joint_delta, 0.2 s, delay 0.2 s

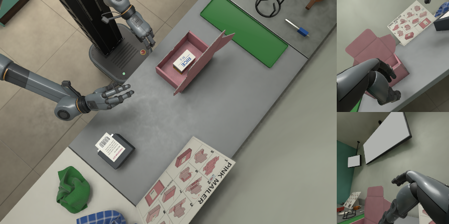R joints -7 65 -24 97 8 49 83, 504 -261 266, 24 91 -33, 68 8 73, 96, tips 17 -13 122, 29 102 125, 6 107 125, -13 40 67. L joints 24 30 -81 119 -22 -90 88, 395 -28 114, 22 0 -98, -98 2 -22, 34, tips 17 -22 123, 26 -72 124, 6 -72 124, -13 -40 67. Torso joints 805. Base. Camera 757 -300 1011, -8 11 -99, 77 64 1

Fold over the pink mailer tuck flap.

R496501503504500501499500t500500500i500504499m500499500r500499500 L499500499502498498500501t500500500i500500500m500500500r500500500 B502500501
